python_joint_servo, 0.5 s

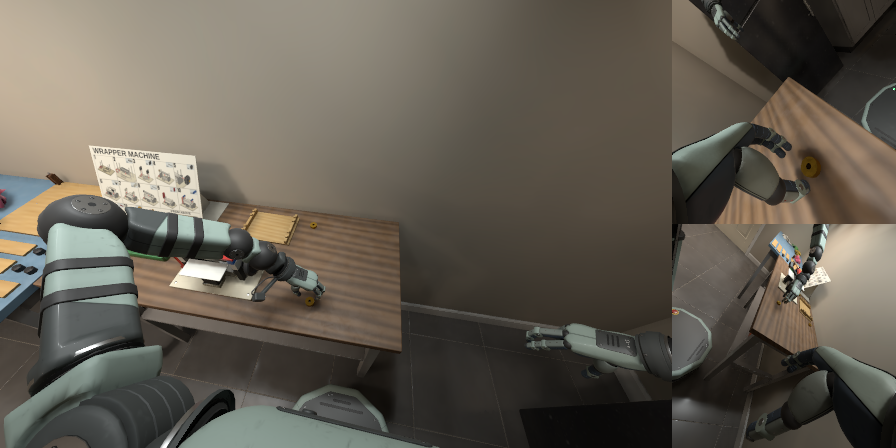R joints 117 105 81 117 84 -30 -136, 299 -393 188, 0 0 -100, 42 91 0, 79, tips 13 -7 104, 20 85 106, 5 85 105, -9 34 55. L joints 109 48 37 116 16 -10 -112, 391 146 52, 0 0 -100, -10 100 0, 41, tips 13 -12 105, 20 -66 106, 5 -66 105, -8 -34 56. Torso joints 815. Base. Camera 130 13 686, 65 12 -75, 18 -98 0
right.servo_j([2.037, 1.839, 1.421, 2.033, 1.468, -0.529, -2.381])
right.gripper.move(0.079)
right.move_thumb(0.013, -0.007, 0.104)
right.move_index(0.020, 0.085, 0.106)
right.move_middle(0.005, 0.085, 0.105)
right.move_ring(-0.009, 0.034, 0.055)
left.servo_j([1.898, 0.838, 0.649, 2.026, 0.275, -0.181, -1.954])
left.gripper.move(0.041)
left.move_thumb(0.013, -0.012, 0.105)
left.move_index(0.020, -0.066, 0.106)
left.move_middle(0.005, -0.066, 0.105)
left.move_ring(-0.008, -0.034, 0.056)
torso.move(0.815)
base.move(0.000, 0.000, 0.000)

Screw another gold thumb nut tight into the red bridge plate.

right.move_index(0.020, 0.084, 0.105)
left.servo_j([1.790, 0.803, 0.635, 1.976, 0.203, -0.132, -1.988])
left.move_thumb(0.013, -0.013, 0.105)
left.move_index(0.020, -0.066, 0.105)
